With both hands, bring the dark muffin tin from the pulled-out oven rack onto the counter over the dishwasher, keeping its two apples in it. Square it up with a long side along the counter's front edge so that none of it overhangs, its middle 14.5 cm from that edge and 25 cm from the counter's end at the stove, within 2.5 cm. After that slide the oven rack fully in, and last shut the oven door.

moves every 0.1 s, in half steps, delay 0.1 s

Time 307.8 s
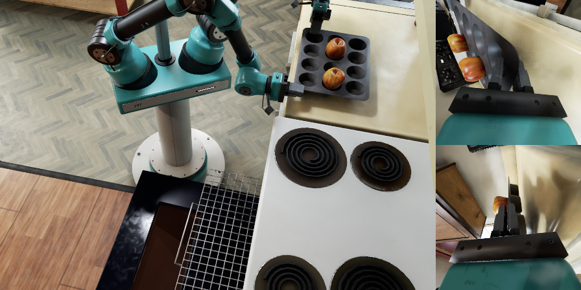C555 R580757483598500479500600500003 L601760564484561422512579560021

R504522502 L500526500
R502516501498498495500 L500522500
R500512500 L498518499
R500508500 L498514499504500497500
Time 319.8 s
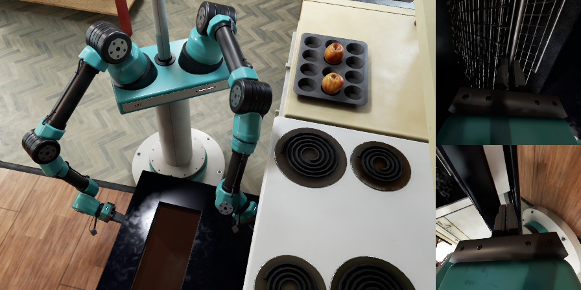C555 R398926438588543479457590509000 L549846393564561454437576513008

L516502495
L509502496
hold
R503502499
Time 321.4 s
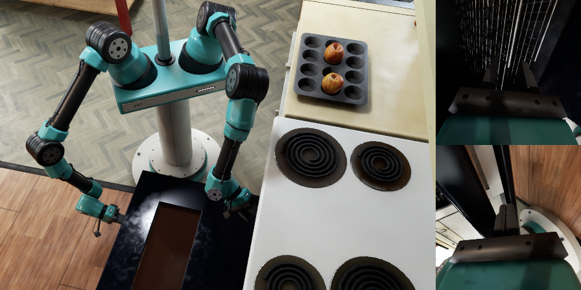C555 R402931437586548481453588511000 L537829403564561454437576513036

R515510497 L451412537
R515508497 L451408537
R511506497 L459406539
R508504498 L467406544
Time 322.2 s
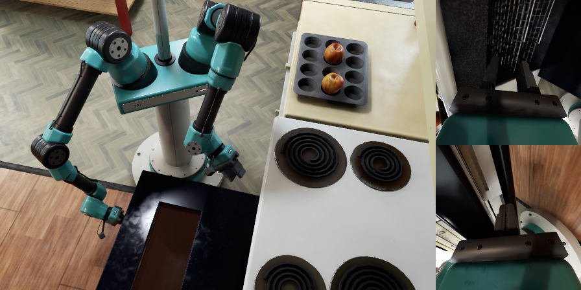C555 R405933436586548481453588511000 L524790423564562454436576513036

L533418565
L539422567
L545428565
L551430566
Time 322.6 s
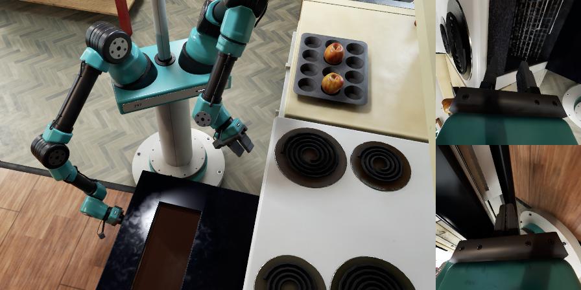C555 R405933436586548481453588511000 L532773437564562454436576513036

L554432568
L555432566
L554432568
L554434568
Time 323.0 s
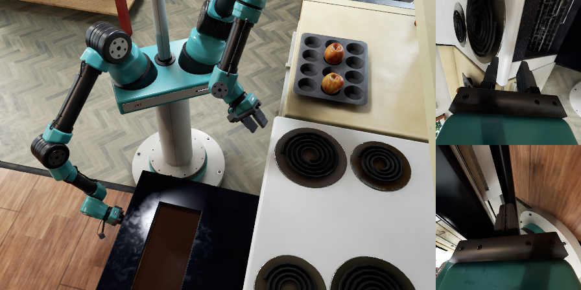C555 R405933436586548481453588511000 L544758452564562454436576513036

L549440561
L544446553
L530460537
L521476525
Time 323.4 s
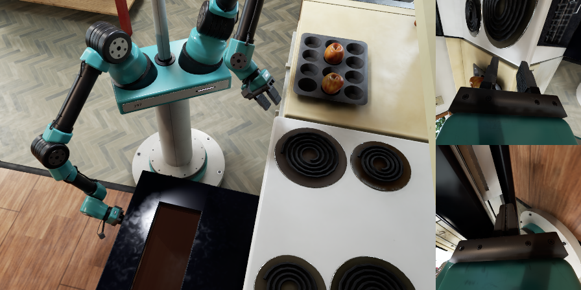C555 R405933436586548481453588511000 L553746464564562454437576513036

L509488512
hold
L501500498
hold
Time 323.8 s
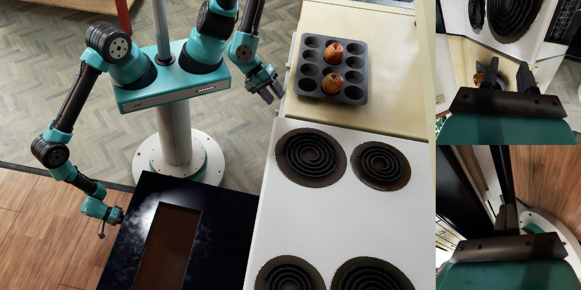C555 R405933436586548481453588511000 L554745465564562454437576513036

hold
R500494500
R502484501
R503466499
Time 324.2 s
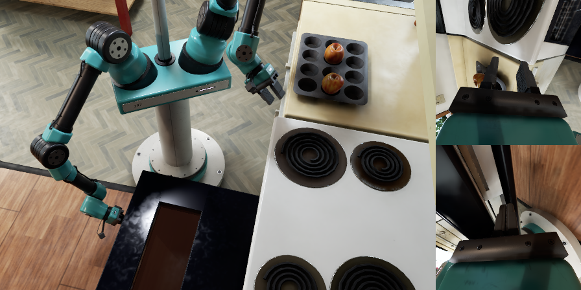C555 R405931436586548481453588511000 L554745465564562454437576513036

R503446499502500501500
R505430498
R505420498501500503500
R510412499
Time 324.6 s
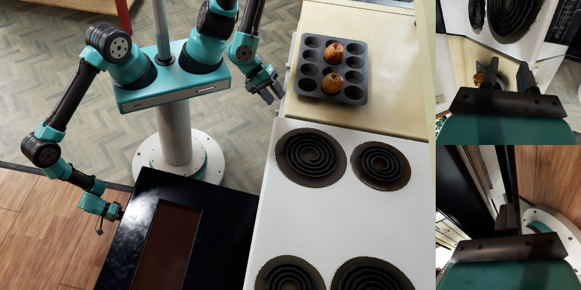C555 R406918436585549481452587511000 L554745465564562454437576513036

R513408498501500503500
R515404497
R518400496501500503500
R523396494503498504500
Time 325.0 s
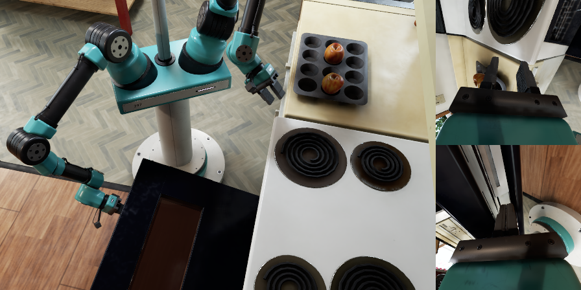C555 R409898435584551481450586511000 L554745465564562454437576513036

R529396493
R534394491501500503500
R539394491501500503500
R541398491
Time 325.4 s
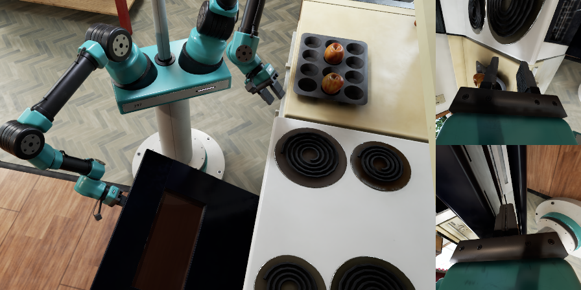C555 R416875434583553482448585512000 L554745465564562455437576513036

R546398491501500503500
R551400489501500503500
R554404488501500503500
R557408487501500503500
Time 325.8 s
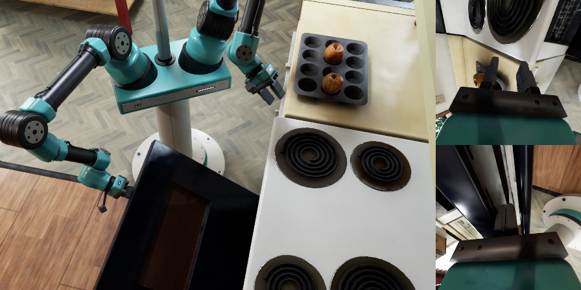C555 R426854432582555482447584512000 L554745465564562455437576513036

R562408486501500503500
R567410486
R569414485501500503500
R572416484
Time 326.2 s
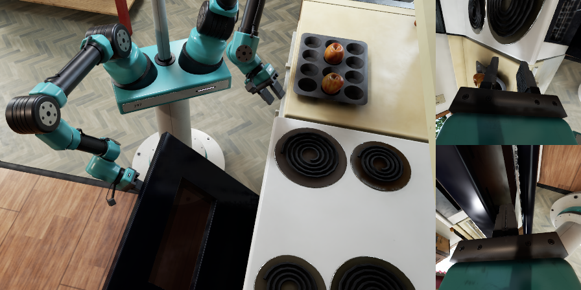C555 R440835428580557482445582513000 L554745465564562455437576513036

R573422483501500503500
R578424481501498503500
R583426481501498503500
R586430480501500503500
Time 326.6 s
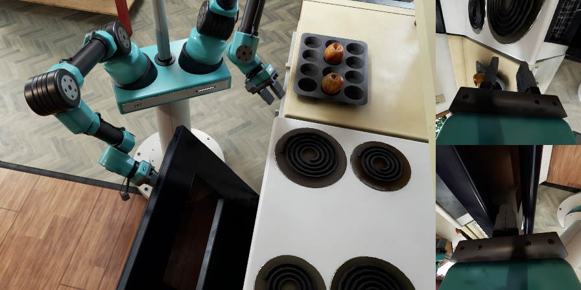C555 R457818425579559483442581513000 L554745465564562455437576513036

R587432481
R588438479502500501500
R589442478501500503500
R589448478
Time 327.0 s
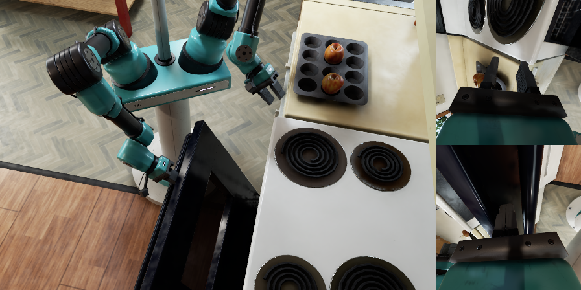C555 R476805421577561483441579514000 L554745465564562455437576513036

R588454479499500502500
R581460480
R577466483500498500500
R572470484502498501500
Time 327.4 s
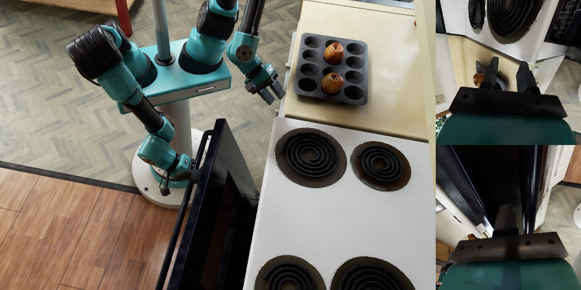C555 R494796416577562483440578514000 L554745465564562454437576513036

R565474485501500503500
R560480485
R558482486
R555484486 L500500500
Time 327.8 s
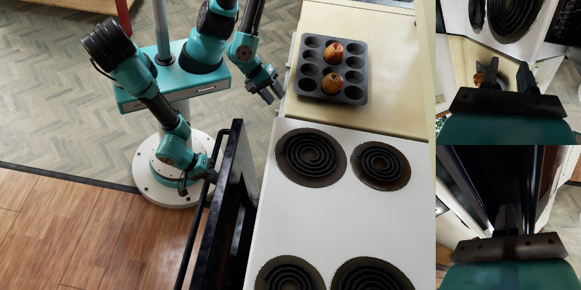C555 R508791413576563484438577515000 L554745465564562454437576513036

R552486487499500502500
R550488488
R546490491
R541494491
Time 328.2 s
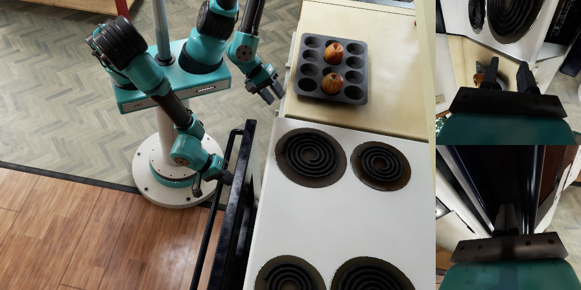C555 R518789411575564483438577515000 L554745465564562454437576513036

R541494491
R539494491499500502500
R535496494501500503500
R532498492
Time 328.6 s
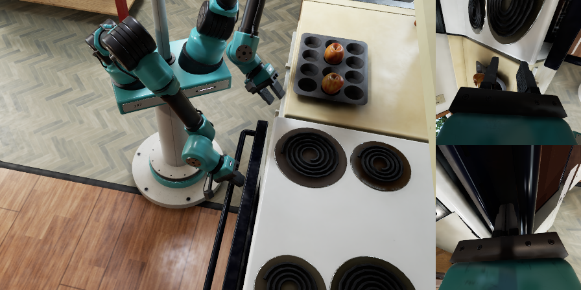C555 R527787409574565483437576515000 L554745465564562454437576513036

R529498493
R526500494
R528502495
R525502495
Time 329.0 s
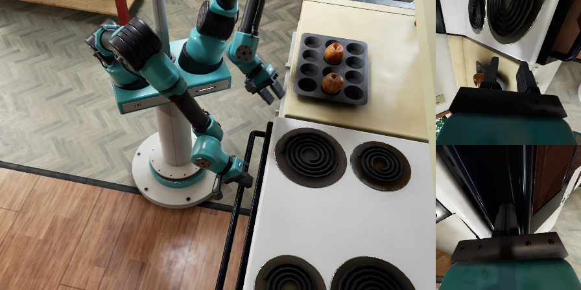C555 R533787408574565484437576515000 L554745465564562454437576513036

R521498495
R514498496
R512498495500498500500
L500500500
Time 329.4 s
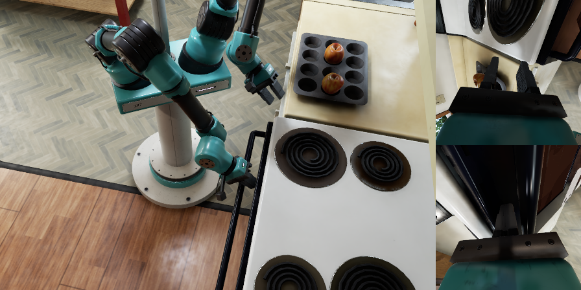C555 R534787407574566484436575515000 L554745465564562454437576513036

hold
hold
R508494498
R501488498
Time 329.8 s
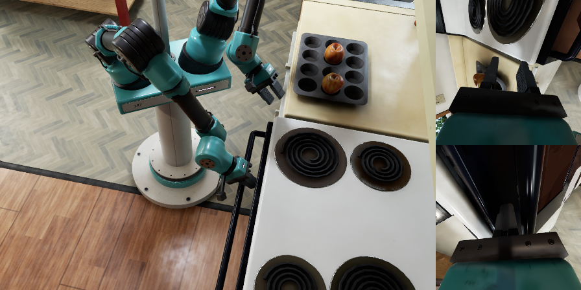C555 R534787407573566484436575516000 L554745465564562455437576513036

R486470501
R466454504499498497540
R445450500498500499500 L500500500
R434450487
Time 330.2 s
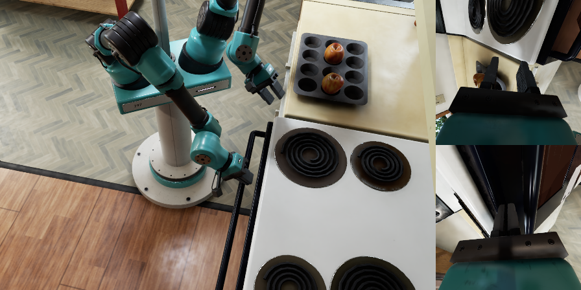C555 R528779408574565484436576515012 L554745465564562454437576513036

R433454477500500500500
R439462474
R455472478
R471484487
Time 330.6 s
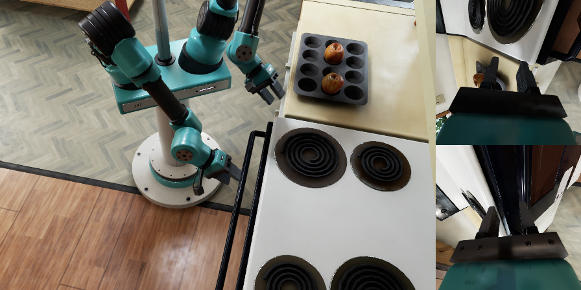C555 R515770403574565484436576515040 L554745465564562454437576513036

R488492493
hold
R500500500
hold
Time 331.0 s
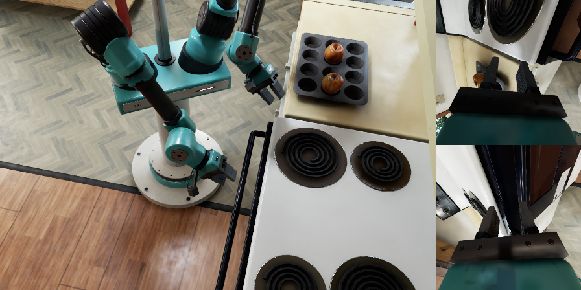C555 R513769402574565484436576515040 L554745465564562454437576513036

hold
hold
hold
hold
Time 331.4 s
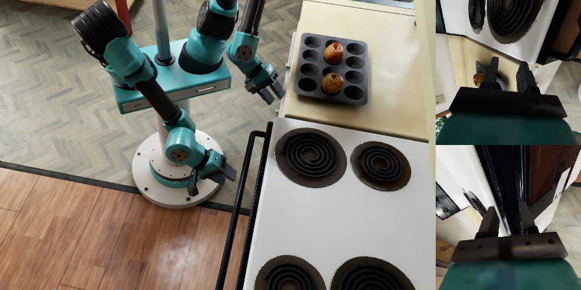C555 R513769402574565484436576515040 L554745465564562454437576513036

hold
hold
hold
hold
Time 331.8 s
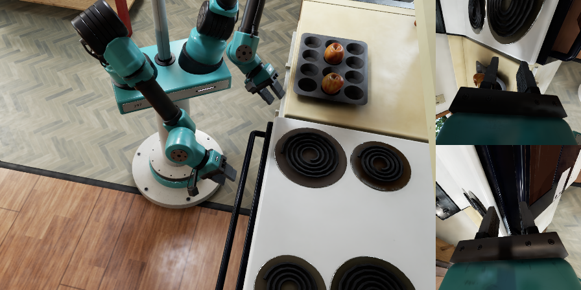C555 R513769402574565484436576515040 L554745465564562454437576513036

hold
hold
hold
hold
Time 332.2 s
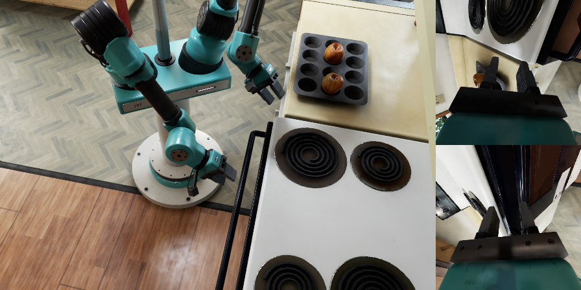C555 R513769402574565484436576515040 L554745465564562454437576513036

hold
hold
hold
hold
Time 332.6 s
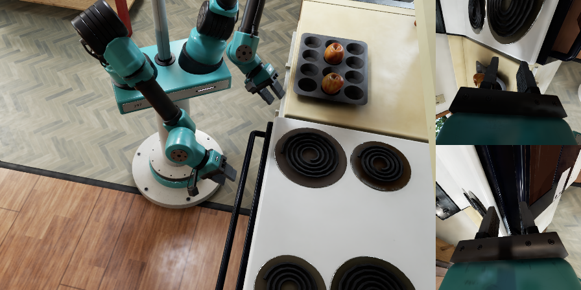C555 R513769402574565484436576515040 L554745465564562454437576513036

done
